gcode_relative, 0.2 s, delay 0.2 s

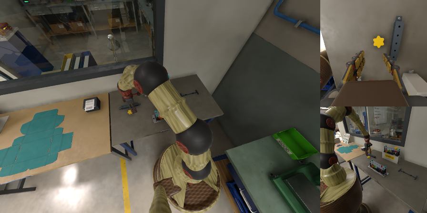R 583 244 98, -1 -1 -100, 100 5 -1, 62. Base. Camera 45 174 891, 51 -17 -84, -31 -95 0

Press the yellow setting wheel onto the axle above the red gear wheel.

G91 G1 X5.4 Y9.3 Z-12.5 A0.4 B0.2 C0.5 S61.6
